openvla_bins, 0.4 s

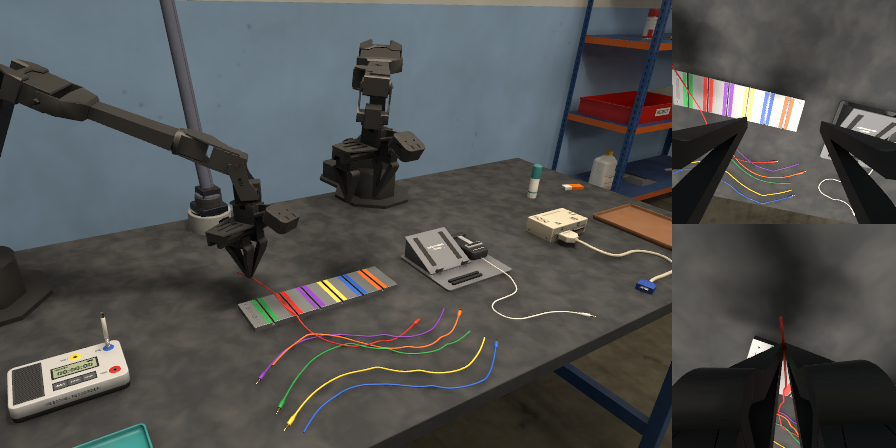R -157 88 937, 5 93 35, 56 -32 77, 2. L 52 -55 972, -8 90 43, 76 -22 61, 66. Camera 539, 3 -91 -42

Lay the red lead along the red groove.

150 128 161 124 176 149 0 128 128 128 128 128 128 255
